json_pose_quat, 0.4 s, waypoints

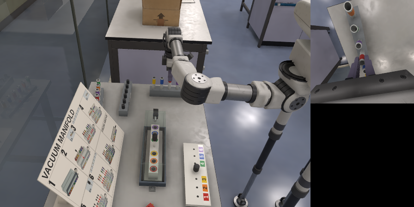R 664 -298 109, 0 0 -100, 0 100 0, 15. Base. Camera 724 775 827, 1 -77 -64, -100 -3 3
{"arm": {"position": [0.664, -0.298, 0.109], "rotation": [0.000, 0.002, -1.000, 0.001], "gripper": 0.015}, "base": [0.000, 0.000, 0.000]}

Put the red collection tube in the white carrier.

{"arm": {"position": [0.666, -0.284, 0.200], "gripper": 0.000}, "base": [-0.001, 0.000, 0.000]}
